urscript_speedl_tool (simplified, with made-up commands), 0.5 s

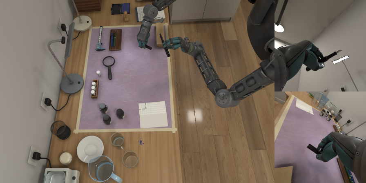R -31 1176 970, -2 100 1, -51 -1 -86, 13, tips 15 33 124, 24 61 125, 6 60 125, -10 42 56. L 88 991 804, -97 1 -23, -3 98 18, 12, tips 15 -32 124, 24 -59 126, 6 -60 125, -10 -43 56. Base. Camera 1243, -6 88 47, 100 7 0

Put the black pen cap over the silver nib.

right: speedl(in_tool([0.041, -0.049, -0.267, -0.44, -0.24, 0.70]), a=5)
right: rq_move(254)
right: set_thumb([-0.002, 0.000, 0.000])
right: set_index([0.000, 0.000, 0.000])
right: set_middle([0.000, 0.000, 0.000])
right: set_ring([0.000, 0.003, -0.003])
left: speedl(in_tool([0.000, 0.000, 0.000, 0.00, 0.00, 0.00]), a=5)
left: rq_move(254)
left: set_thumb([0.003, -0.001, -0.002])
left: set_index([0.000, 0.000, 0.000])
left: set_middle([-0.001, -0.002, 0.004])
left: set_ring([0.000, 0.000, 0.000])
set_base([0.000, 0.000, 0.000])
